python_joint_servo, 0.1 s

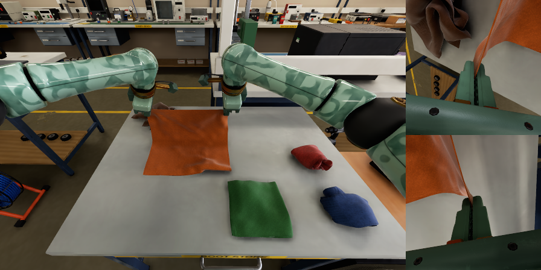R joints 100 18 -78 76 100 -107 0, 662 -85 950, 37 0 -93, 93 0 37, 2. L joints 111 28 -98 80 104 -103 -2, 665 203 944, 36 25 -90, -93 1 -37, 2. Torso joints 230. Base. Head 0 43. Camera 197 0 1269, 73 0 -68, 0 -100 0
right.servo_j([1.741, 0.306, -1.361, 1.320, 1.743, -1.860, -0.004])
right.gripper.move(0.002)
left.servo_j([1.934, 0.481, -1.713, 1.398, 1.812, -1.797, -0.033])
left.gripper.move(0.002)
torso.move(0.230)
base.move(0.000, 0.000, 0.000)
head.move(0.000, 0.752)

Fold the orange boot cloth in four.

right.servo_j([1.737, 0.304, -1.360, 1.314, 1.731, -1.851, -0.012])
right.gripper.move(0.000)
left.servo_j([1.927, 0.480, -1.710, 1.391, 1.797, -1.784, -0.039])
left.gripper.move(0.000)
